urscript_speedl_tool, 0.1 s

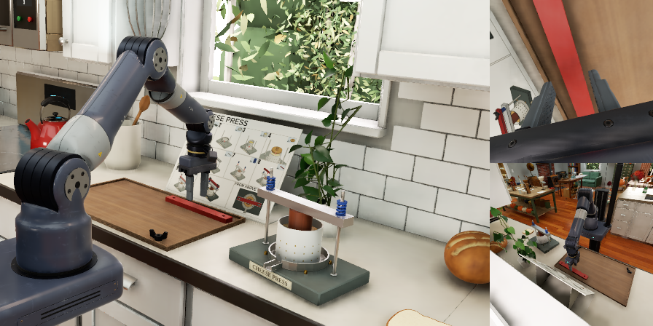R -112 482 1518, 0 100 1, -66 1 -75, 45. Base. Camera 539, 2 24 97, 100 -7 0

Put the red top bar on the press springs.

speedl(in_tool([0.022, 0.001, 0.083, 0.00, 0.00, 0.00]), a=5)
rq_move(150)
set_base([0.000, 0.000, 0.00])
